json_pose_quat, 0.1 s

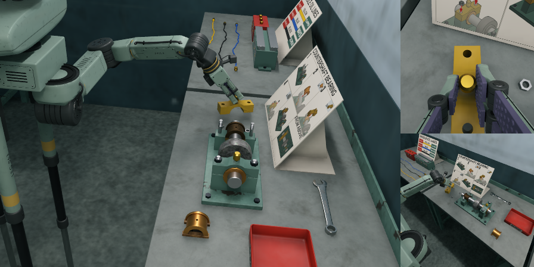R 742 327 956, 60 20 -78, 32 -95 0, 19. Base. Camera 683 -1016 1651, -3 84 -55, 99 8 6
{"arm": {"position": [0.742, 0.327, 0.956], "rotation": [0.055, -0.930, -0.154, -0.330], "gripper": 0.019}, "base": [0.000, 0.000, 0.000]}

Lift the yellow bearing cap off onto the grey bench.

{"arm": {"position": [0.741, 0.338, 0.935], "rotation": [0.060, -0.928, -0.160, -0.331], "gripper": 0.000}}
